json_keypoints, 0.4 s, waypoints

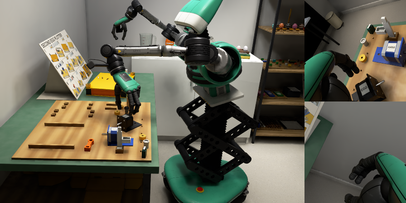R 481 -419 1053, 0 0 -100, 92 -39 0, 26, tips 15 26 124, 24 68 125, 7 67 125, -10 40 66, -22 39 59. L 555 430 939, -1 0 -100, 59 -81 0, 52, tips 15 -13 124, 23 -80 125, 7 -81 125, -10 -40 66, -21 -39 59. Base. Camera 684 1410 1378, -21 -90 -38, -98 21 3
{"right": {"points": [481.1, -419.0, 1173.2, 459.8, -409.8, 1053.2, 502.5, -427.8, 1053.2], "thumb": [14.9, 26.0, 124.5], "index": [23.5, 67.6, 125.0], "middle": [6.7, 67.2, 125.2], "ring": [-9.7, 40.2, 65.8], "little": [-21.7, 38.9, 59.2]}, "left": {"points": [556.1, 430.4, 1059.3, 576.7, 401.1, 939.2, 534.1, 459.6, 939.4], "thumb": [14.5, -12.8, 124.0], "index": [23.3, -79.7, 124.9], "middle": [6.6, -80.7, 124.8], "ring": [-10.0, -40.2, 66.0], "little": [-20.9, -38.8, 59.3]}, "base": [0.0, 0.0, 0.000]}

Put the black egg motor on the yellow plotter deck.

{"right": {"points": [481.3, -419.0, 1173.0, 460.0, -409.8, 1053.0, 502.7, -427.8, 1053.0], "thumb": [15.0, 25.6, 124.5], "ring": [-9.7, 40.3, 65.9], "little": [-21.5, 38.9, 59.3]}, "left": {"points": [555.2, 428.7, 1017.3, 577.1, 399.4, 897.5, 534.8, 458.0, 897.2], "index": [23.3, -79.8, 124.9], "middle": [6.6, -80.8, 124.7], "ring": [-10.0, -40.0, 65.7], "little": [-21.0, -39.0, 58.9]}}
